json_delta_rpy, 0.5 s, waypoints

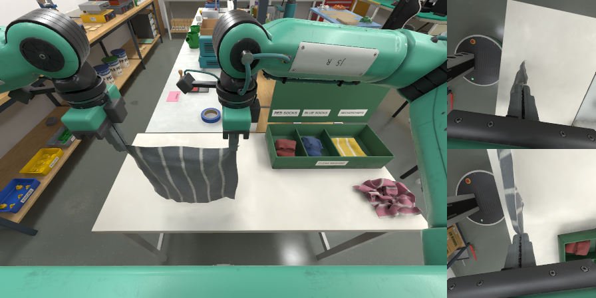R 404 -22 338, 0 0 -100, 100 -1 0, 2. L 403 240 340, 1 1 -100, 100 0 1, 2. Base. Head 0 49. Camera 133 1 632, 66 0 -75, 0 -100 0

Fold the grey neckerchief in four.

{"right": {"position": {"x": 0.1, "y": 0.1, "z": -0.3}, "grip": 0.04}, "left": {"position": {"x": 0.0, "y": 0.1, "z": 0.1}, "rotation": {"roll": 0.0, "pitch": 0.1, "yaw": 0.0}, "grip": 0.00}, "base": {"forward": 0.0, "left": -0.1, "turn_left": 0.0}}
